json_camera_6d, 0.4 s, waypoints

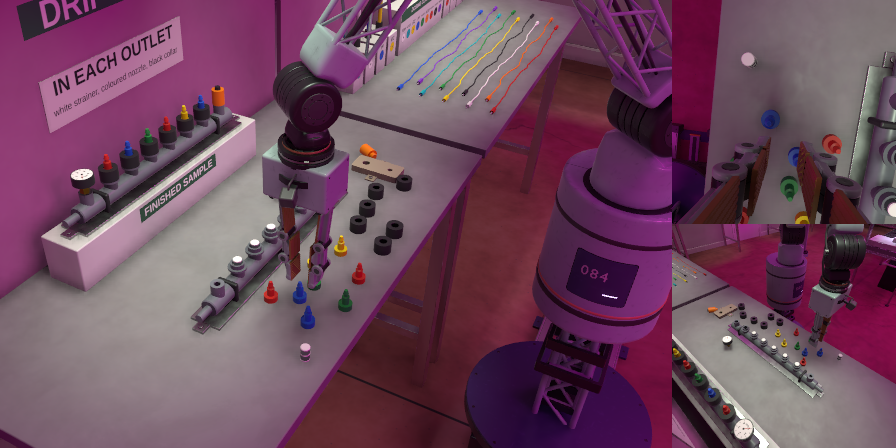R -57 80 1271, -4 80 60, -89 -31 35, 32. Base. Camera 919, 4 -81 -59
{"arm": {"position": [-0.057, 0.080, 1.271], "rotation": [-0.463, 0.517, -0.720, -0.885, -0.306, 0.350], "gripper": 0.032}, "base": [0.000, 0.000, 0.000]}

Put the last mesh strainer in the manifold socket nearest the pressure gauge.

{"arm": {"position": [-0.050, 0.167, 1.190], "rotation": [-0.462, 0.504, -0.730, -0.886, -0.300, 0.353], "gripper": 0.032}, "base": [0.000, 0.000, 0.000]}
